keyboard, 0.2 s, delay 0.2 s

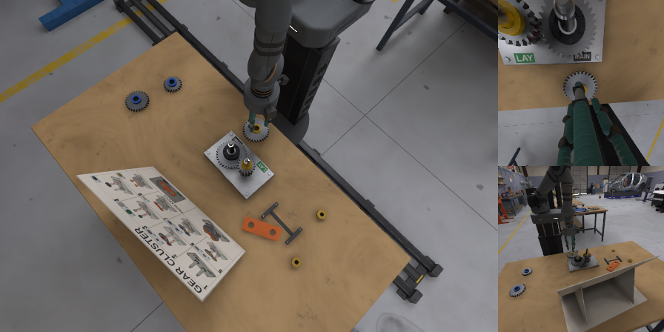R 59 883 463, 0 100 0, -99 0 11, 46. Base. Camera 953, 3 94 33, 100 -3 0

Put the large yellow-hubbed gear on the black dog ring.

> d1 f11
